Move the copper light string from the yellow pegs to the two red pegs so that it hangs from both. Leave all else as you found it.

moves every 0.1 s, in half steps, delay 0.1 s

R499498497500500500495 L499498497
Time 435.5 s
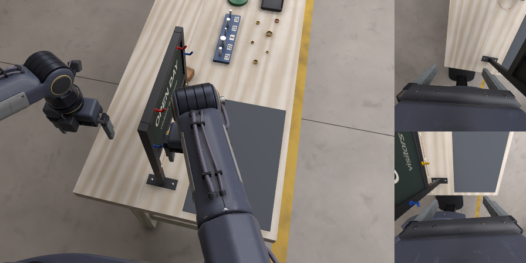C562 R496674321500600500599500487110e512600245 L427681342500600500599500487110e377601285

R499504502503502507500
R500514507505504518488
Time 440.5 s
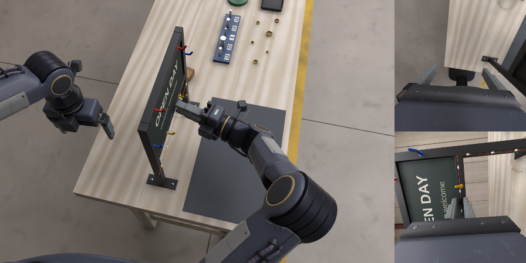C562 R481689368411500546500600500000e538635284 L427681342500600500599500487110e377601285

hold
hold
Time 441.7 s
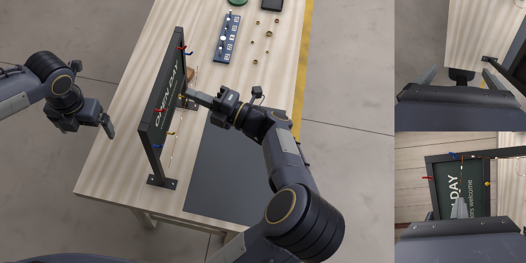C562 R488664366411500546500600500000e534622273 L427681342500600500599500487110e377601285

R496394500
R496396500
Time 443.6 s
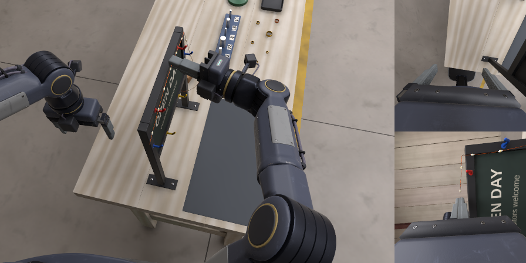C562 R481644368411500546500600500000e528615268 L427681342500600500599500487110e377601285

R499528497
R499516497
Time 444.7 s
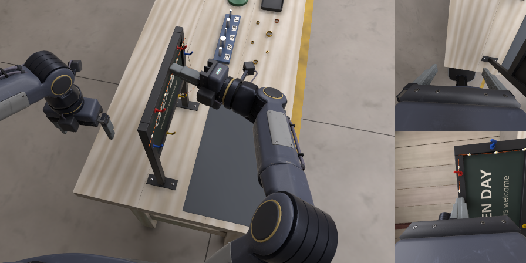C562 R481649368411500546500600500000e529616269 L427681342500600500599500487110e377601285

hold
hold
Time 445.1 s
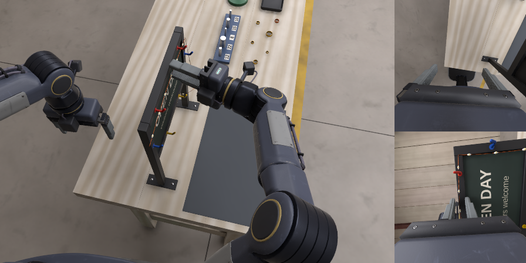C562 R481649368411500546500600500025e529616269 L427681342500600500599500487110e377601285

R500498496
R517498487
R534498479500500500513
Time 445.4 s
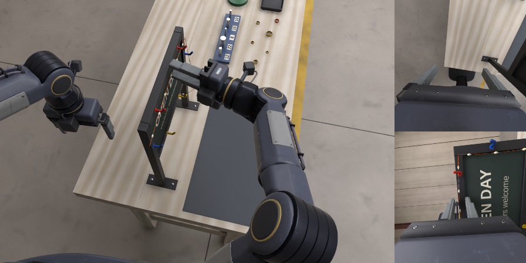C562 R481649367411500546500600500025e529616268 L427681342500600500599500487110e377601285

R549498471
R556498467500500500528
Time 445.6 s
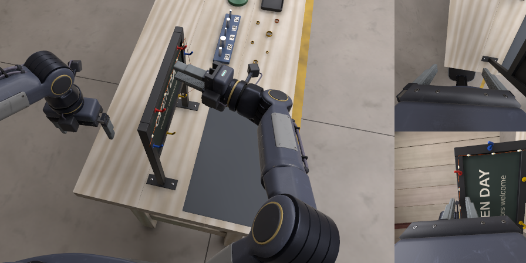C562 R488649364411500546500600500025e530615266 L427681342500600500599500487110e377601285

R562498466
R562498466500500500535
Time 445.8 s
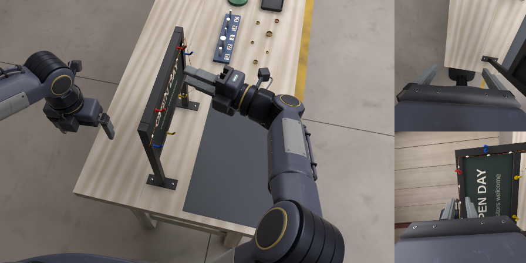C562 R494649360412500547500600500036e531615264 L427681342500600500599500487110e377601285

R550500472
R536500480
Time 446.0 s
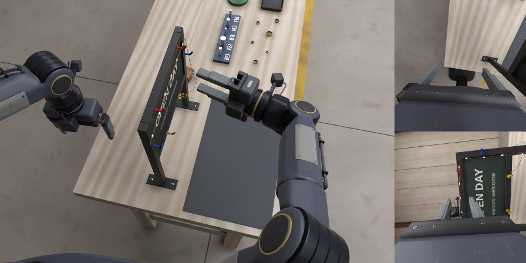C562 R499649358412500547500600500058e532615262 L427681342500600500599500487110e377601285

R517498487
hold
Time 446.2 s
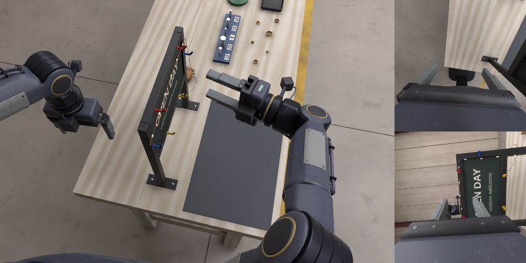C562 R503649356412500547500600499060e532615261 L427681342500600500599500487110e377601285

hold
R498498499
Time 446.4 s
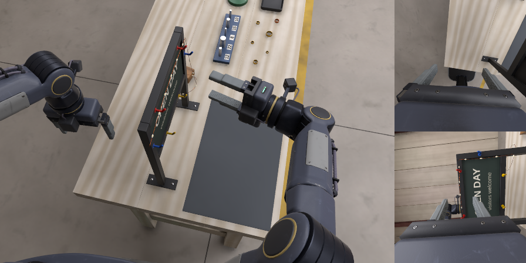C562 R503649356412500547500600499060e532615261 L427681342500600500599500487110e377601285

hold
hold
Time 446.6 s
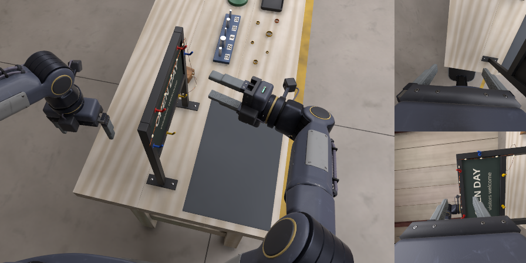C562 R503649356412500547500600499060e532615261 L427681342500600500599500487110e377601285

hold
hold
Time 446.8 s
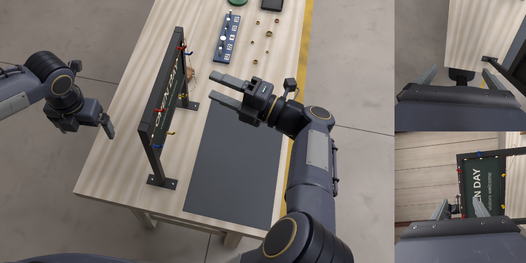C562 R503649356412500547500600499060e532615261 L427681342500600500599500487110e377601285

hold
hold
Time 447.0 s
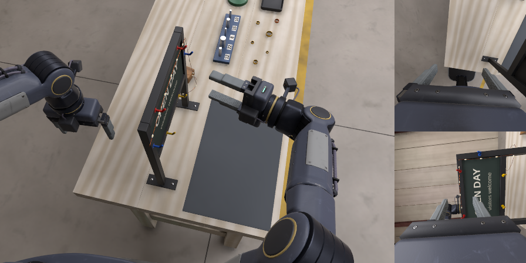C562 R503649356412500547500600499060e532615261 L427681342500600500599500487110e377601285

done
